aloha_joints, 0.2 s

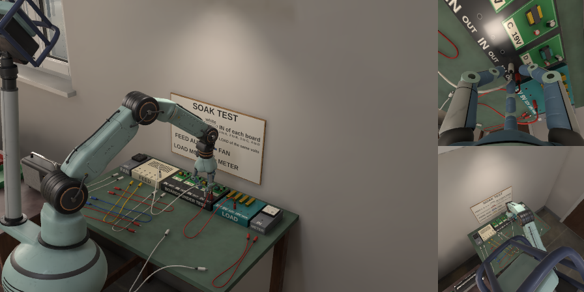R joints 13 41 78 3 52 45, 563 -136 90, 1 0 -100, 50 -87 1, 26, tips 0 -21 147, 22 12 147, -15 9 146. Torso joints 262. Base. Camera -796 -1133 1131, 74 51 -45, 58 -81 3
[0.231, 0.712, 1.368, 0.045, 0.907, 0.791, 0.19, 0.000, -0.021, 0.147, 0.022, 0.012, 0.147, -0.015, 0.009, 0.146, 0.262, 0.000, 0.000, 0.000]

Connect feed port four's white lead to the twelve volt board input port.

[0.231, 0.712, 1.369, 0.046, 0.907, 0.790, 0.24, 0.000, -0.021, 0.146, 0.032, 0.018, 0.148, -0.015, 0.009, 0.147, 0.262, 0.000, 0.000, 0.000]
